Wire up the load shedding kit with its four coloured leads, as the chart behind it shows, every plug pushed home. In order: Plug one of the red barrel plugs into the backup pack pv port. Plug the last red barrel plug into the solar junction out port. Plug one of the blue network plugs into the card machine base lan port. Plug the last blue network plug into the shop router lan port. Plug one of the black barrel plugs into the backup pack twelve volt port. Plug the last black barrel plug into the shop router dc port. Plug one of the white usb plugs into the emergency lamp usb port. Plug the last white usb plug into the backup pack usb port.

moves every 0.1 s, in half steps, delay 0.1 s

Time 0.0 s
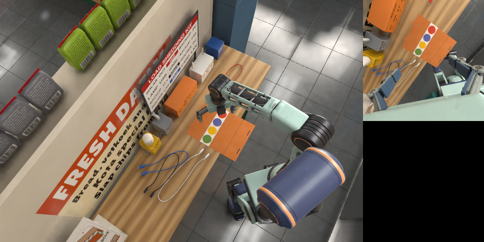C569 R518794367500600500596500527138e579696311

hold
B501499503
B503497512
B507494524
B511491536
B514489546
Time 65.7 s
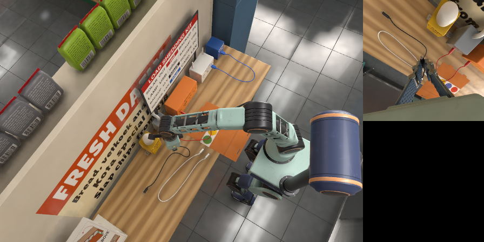C569 R470819344499600499473500596011e546706330

R552500589502528498500e524486518
R550504589500526498500e518490520
R550510593500528500500
R548514591500528500500
R548516591502528500500
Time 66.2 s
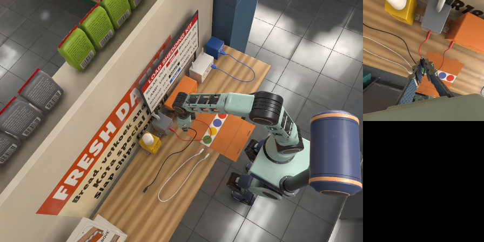C569 R483821369499600499500501600011e551703337

R546520592502528500500
R544524594502528500500
R540528590500528500500
R538534592500528500500
R534540593502528500500
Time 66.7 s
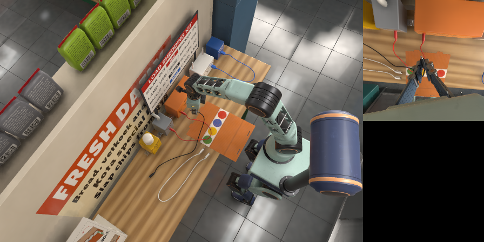C569 R494827391499600500523501597011e550704343

R530546589502528500500
R525550588502528500500
R517556585502526502500
R508560578502522502500e459546549
R501556562502516500500e460546542
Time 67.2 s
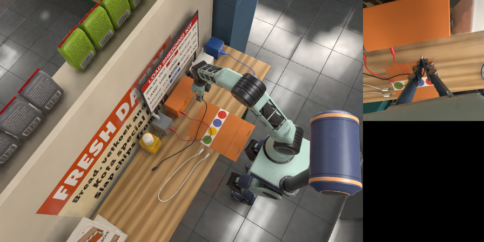C569 R501843417499600500549500587011e538716359

R495550547502508500500e470540537
R495536533502504502500e481528526
R496522519
R497508506
R498502500
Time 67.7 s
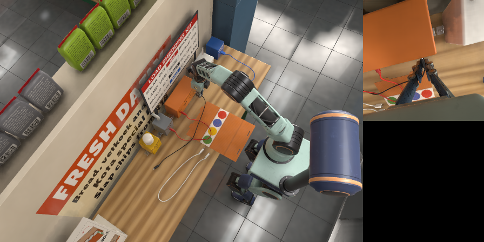C569 R500851425499600501552500585011e533722365

hold
hold
hold
R499500506498500498500
R496498515498500496500
R495500513
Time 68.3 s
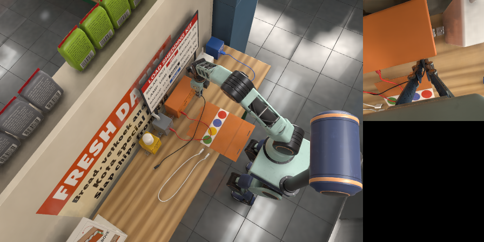C569 R500851426500600500552500585011e532724366

R495500507
R494500505
R494500505
R492500505
R488500505
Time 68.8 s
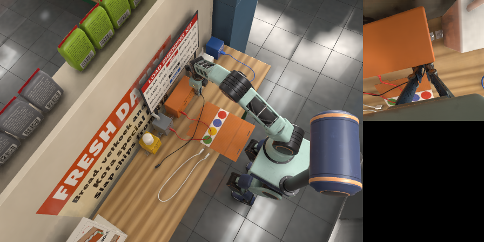C569 R499851427500600500552500585011e531725367

R485500508
R483500510500500502500
R479500512
R477500512
R477500512
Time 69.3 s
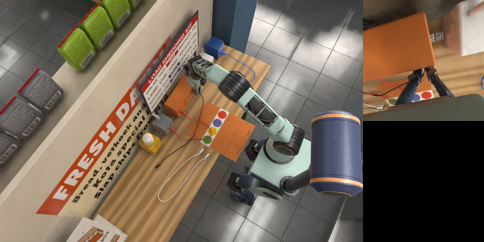C569 R497851428501600499553500585011e530727368

R485500508
R490500505
R494500503
R498500500
R500500498
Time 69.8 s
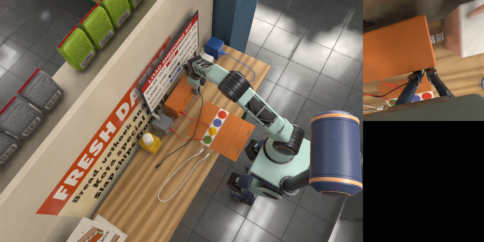C569 R497851428501600499553500585011e530727368

hold
R500498498
hold
hold
R502498498500500500513
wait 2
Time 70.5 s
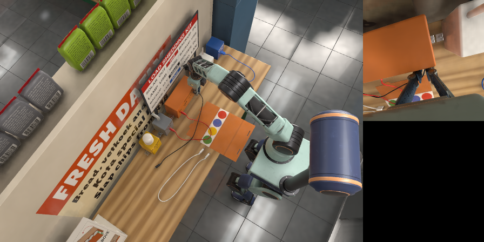C569 R497851428500600500553500585014e530726368

hold
R500496500
R504488496
R504478483500498500500
R502470464500494500500
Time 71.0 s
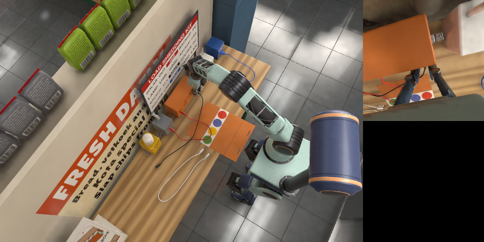C569 R497849427500600500553500585024e532724366

R491468439500486500497
R481476420500478500497
R470484409500472498497
R463488401500470498500e504480447
R460492404498468500500e501486452
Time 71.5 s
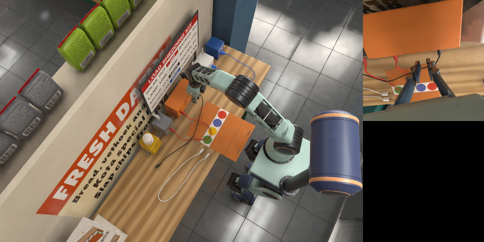C569 R494843410500600500539500592021e535716356

R458494406498468500500
R456496406500468500500
R454498404500468500500
R452498407498468500500
R450500409498468500500
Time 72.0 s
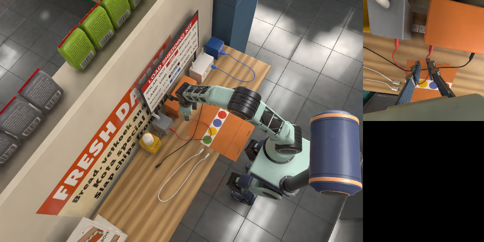C569 R481841382500600500506500600021e535713342

R450502411500468500500
R450504409500468500500
R448506411500468500500
R446508413498468500500
R444510413498468500500e474524467
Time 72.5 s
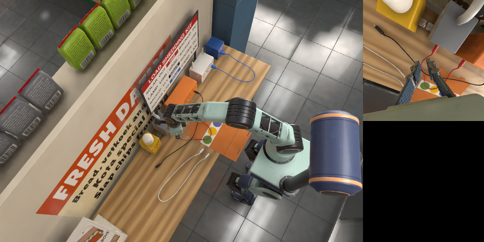C569 R468842360500600500479500598021e532716335

R444512411500468500500
R442516414500468502500
R441520416498470502500
R444524426498474502500
R447528433500478502500
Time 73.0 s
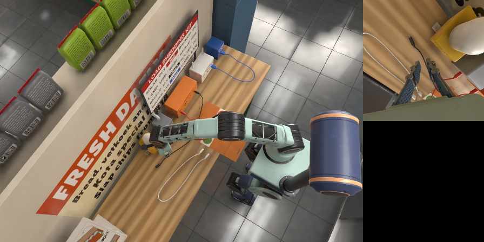C569 R451847334500600500449500586021e522727326

R456526450500484500500
R471520469
R484512486
hold
hold
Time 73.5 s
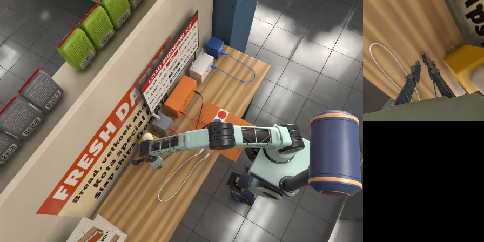C569 R443852325501600500441500581021e517734323

R500500500
hold
R500506502500500502500
R498516504
R496524504498500502500
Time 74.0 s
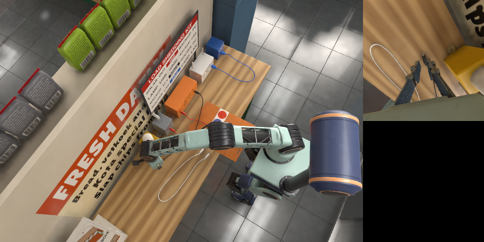C569 R443853325500600500441500581021e516734323

R496532502
R498532502
R498524502
R498514502
R500506500
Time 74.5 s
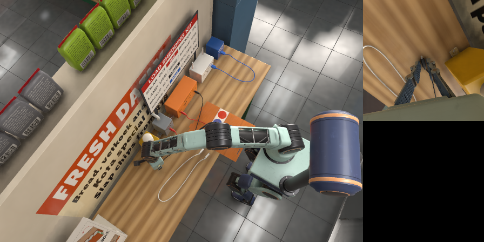C569 R442860325499600499441500581021e514738324

hold
R500502500500500500490
R500502500500500500490
R500502500500500500481
hold
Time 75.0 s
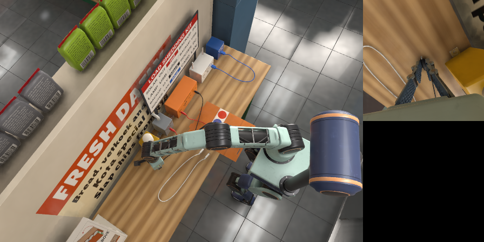C569 R442860325499600499441500581012e514738324

hold
hold
hold
R502490502
R504474504500502500500
R509448511500506500500
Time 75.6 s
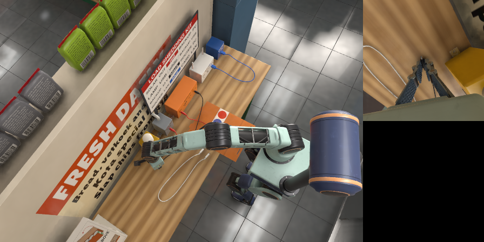C569 R442860326499600499441500581011e514737324

R516428522500510500500e532454501
R528416535500514500500
R539418542500518498500
R546424553500522498500
R553434561500522498500
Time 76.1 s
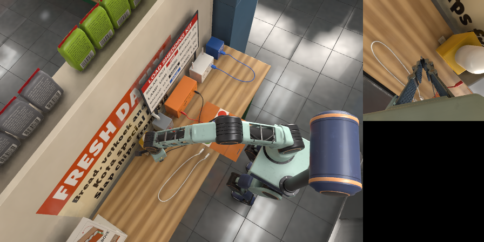C569 R448841333498600499450500587011e524724326

R560444568502524498500
R564452572502524498500
R564462574500522498500
R565468578500522498500
R565476578500524498500
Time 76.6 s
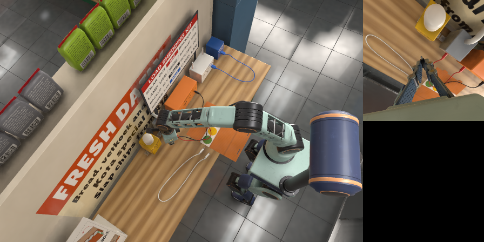C569 R466825353498600500472500596011e541709333

R567482579500524498500
R567488581500522498500
R567492581500522498500e526486515
R567498583502524498500
R565502584502522498500
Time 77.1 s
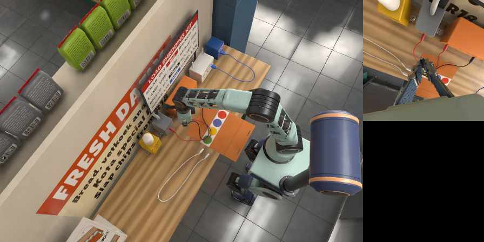C569 R484821375498600499493501600011e551704339

R564506588500522498500
R562508588500524498500
R559514586502524498500
R558518588502522498500
R556524589500522500500
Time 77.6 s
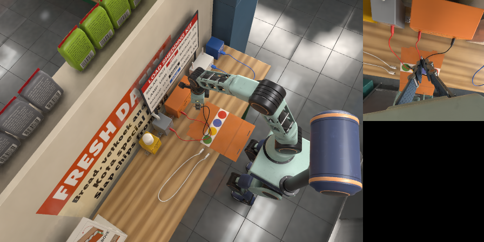C569 R501824398500600500515500599011e552704347

R550528589500524500500
R546532590502524500500
R542536590502522500500
R534544591502522500500
R528550590502522500500e462546558
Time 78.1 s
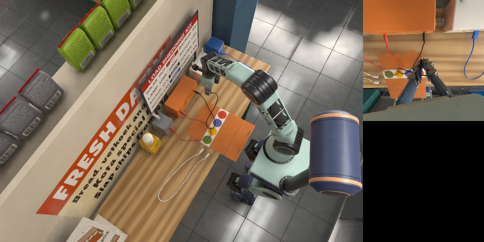C569 R513831420500600500534500594011e547709358

R515556585502522500500
R503558580502520500500
R493554567502514500500
R487548552502508502500
R487532534
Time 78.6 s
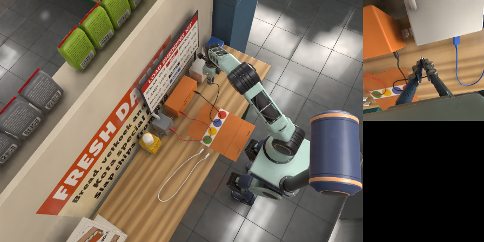C569 R516846442501600499551500586011e538723375

R490518517
R495508507
hold
hold
hold
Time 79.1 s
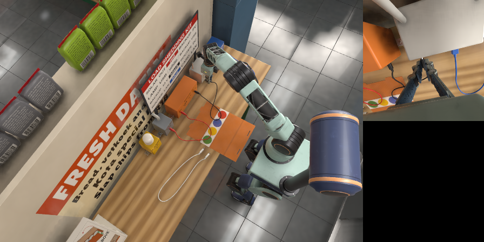C569 R514851447500600500552500585011e536728379

hold
R497500506
R493500513500502502500
R493500511
R497500506
R494500505
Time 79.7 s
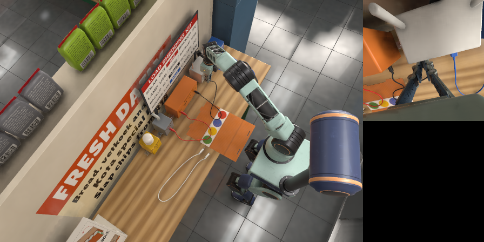C569 R513851449499600500553500585011e536729380

R492500505
R490500505
R488500505
R485500508
R481500510
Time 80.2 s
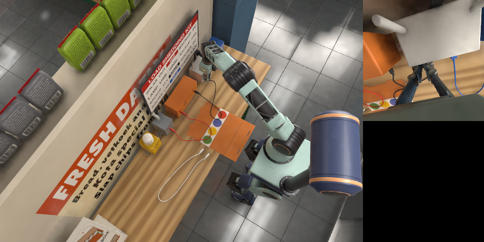C569 R512851450500600500553500585011e535731381

R479500510
R477500512
R479500512
hold
R488500505
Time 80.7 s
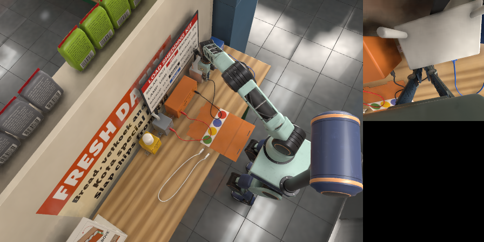C569 R510851451501600499553500585011e534733382

R494500501
R498500500
R500500498
hold
hold
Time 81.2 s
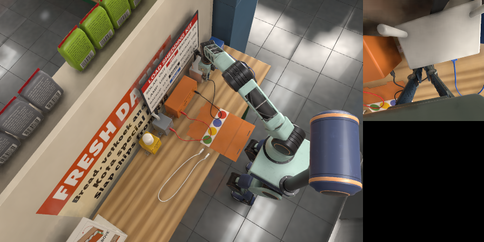C569 R510851451499600500553500585011e535731381

R500500498500500500513
hold
hold
hold
R502498500
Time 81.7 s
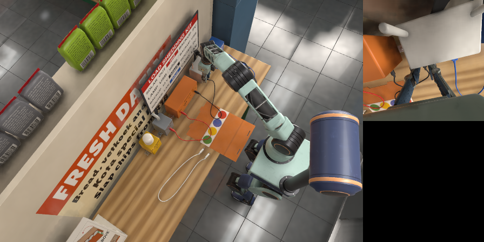C569 R510851450499600501553500585024e535731381

R504490498
R507482489500502500493
R509472469502510498500
R508468445504520496500
R501470417507534493500
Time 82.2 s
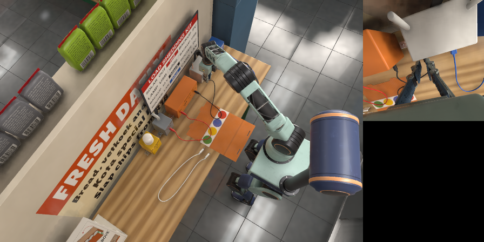C569 R512846444500600502559498581017e536724374

R495480400509546491500e477466398
R488488389509554489500e468480391
R482494389507558487500
R478496390504560485500
R478500388504558483500
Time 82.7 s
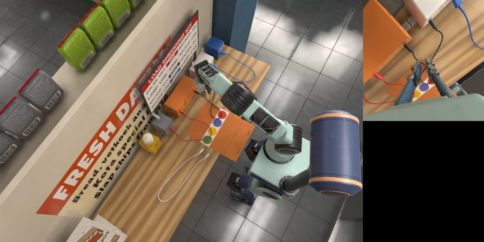C569 R509842418511599507587487547017e531719351

R476502388502558484500
R476504388502558484500e467530421
R474508390500558484500e468536431
R474510390498558484500e474536444
R474512388494560485500e477536456
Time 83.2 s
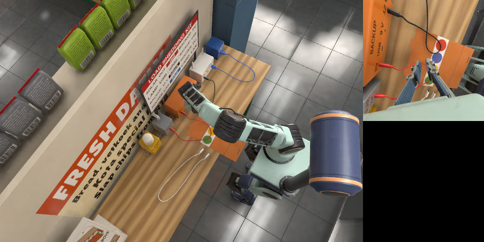C569 R502843385529596498595471490017e522726325

R476514390494558485500
R476520392492558485500
R478524392491558487500
R485530401491548491500
R489530417493536493500
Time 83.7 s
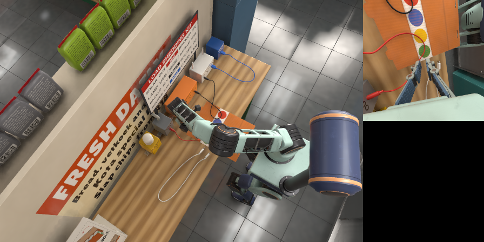C569 R497848359534591478576460450017e519732318

R496526440496522496500
R498518464496510498500
R500508484498504500500e497506492
hold
hold
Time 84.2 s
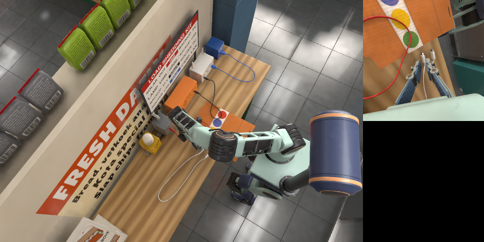C569 R496853347533590471567456440017e518735314

R500500502
R500502502
R502508500496502498500
R504516500493502495500
R504520500493502493500
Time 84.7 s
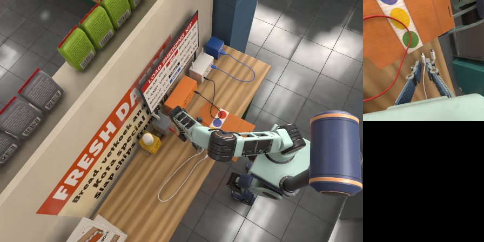C569 R496854347534589469566454441017e517736315

R506520499495502492500
R502516500498502496500
R502512500
R504508498
R507506493
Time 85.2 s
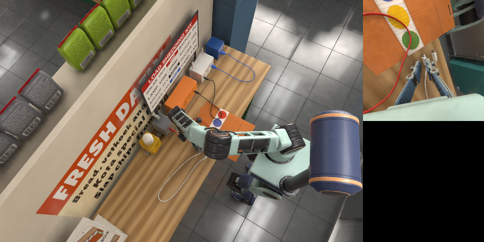C569 R497858347537587466564450441017e514741318

R509508491
R511508491
R507510493
R505512493502500502500
R504510496511500511500
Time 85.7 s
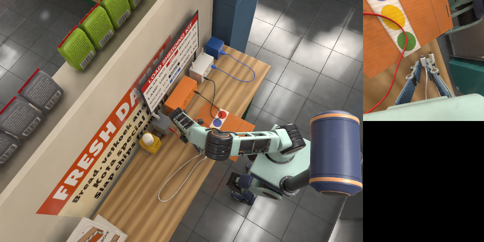C569 R499858345537586466564450441018e515740316

R505508493520500522495
R505506493523500528500
R505506493523500526500e549458451
R503508494523500526500
R503508494523500526500
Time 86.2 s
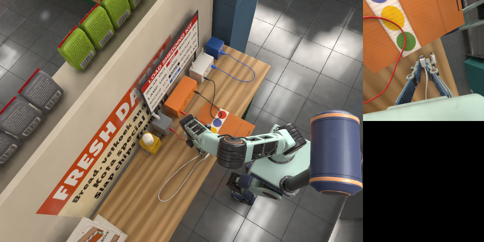C569 R501859344518597483571475435016e524730307

R503510494523500526500
R501510494522500522492
R500508496513500513492
R500508498502500504492
hold
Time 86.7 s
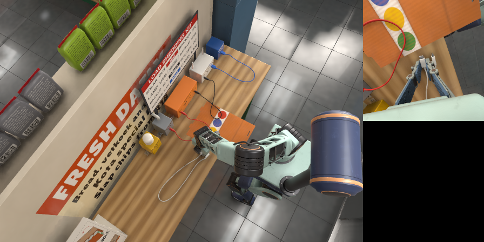C569 R502859343499600500574501432015e537721299

R498506500
R498496500500498500500
R494484499500494500500
R484464498500478500500
R474450497502462500500e524482497
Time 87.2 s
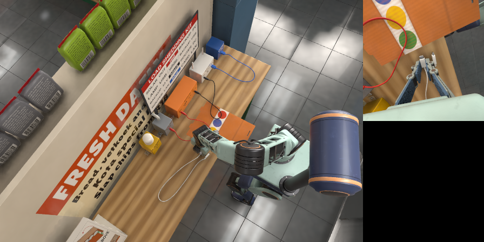C569 R501857343500600500576500435015e538720299

R455448497502446500500e516486500
R443458494500434500500e503492510
R433470493500430500500
R427478494500428500500
R423488492500426500500
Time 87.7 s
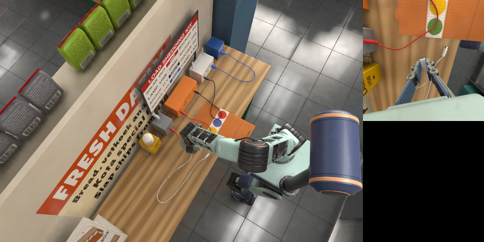C569 R486846341501600500599499486015e540717301

R421496494500426502500
R421502496500428502500
R421506498498428502500
R422510502498426502500e457532527
R424514504500428502500
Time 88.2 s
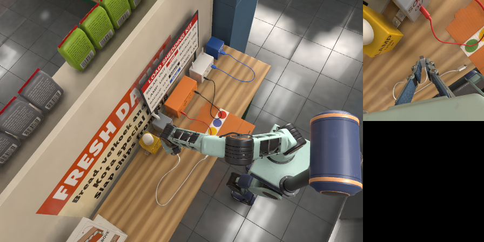C569 R463846340501600500581499558015e527725309

R430518505500438502500
R441520510500452502500
R457516511498470504500
R475510507498484502500
R488504503500494502500
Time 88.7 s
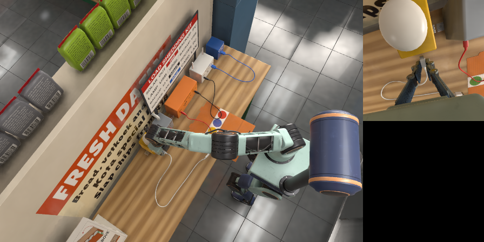C569 R449850342501600500553500585015e519734315

hold
hold
hold
R497498506500500498500
R493496513498500498500
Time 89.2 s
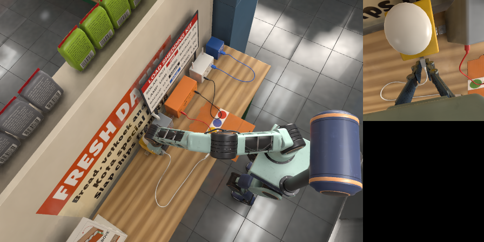C569 R449851343500600500552500585015e519734315

R491498513498500498500
R495500507
R494500503
R492500503
R491500507
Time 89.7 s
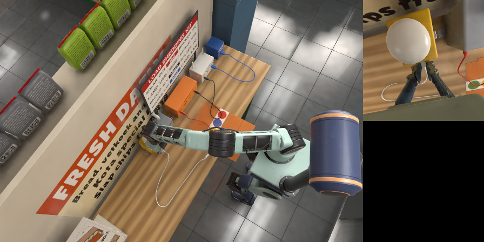C569 R447850345501600499552500586015e517735317

R491500507
R487498509
R483498510
R481498512
R479498512
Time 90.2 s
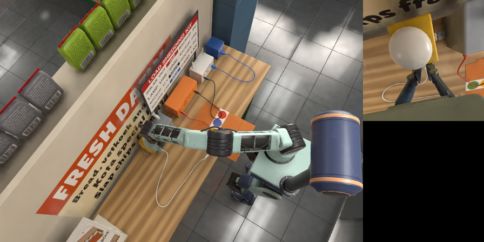C569 R445850346503600498552500586015e515738319

R479498512
hold
R492498505
R498498500
R500498500
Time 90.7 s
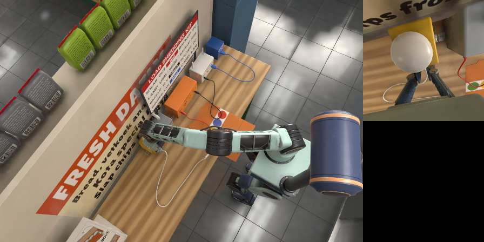C569 R445850346502600499552500585015e515737319

R502498498
R504498498
hold
hold
R502498498500500500510
